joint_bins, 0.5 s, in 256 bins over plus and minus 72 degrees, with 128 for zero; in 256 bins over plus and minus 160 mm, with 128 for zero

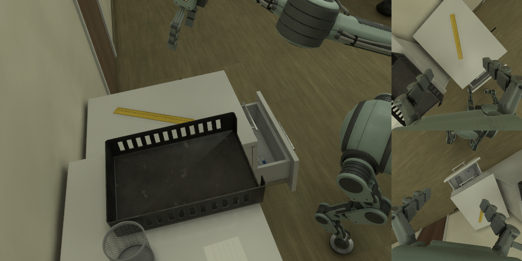R joints 133 12 -108 70 -48 98 -125, 541 -5 701, 0 0 -100, 0 100 0, 116. L joints 124 41 -113 72 101 -82 -139, 700 308 620, 33 8 -94, 23 -97 0, 116. Torso joints 205. Camera 126 994 1099, 47 -56 -68, -83 -55 -12

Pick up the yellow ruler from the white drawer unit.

128 128 128 128 128 128 128 255 123 127 128 126 127 131 127 167 128
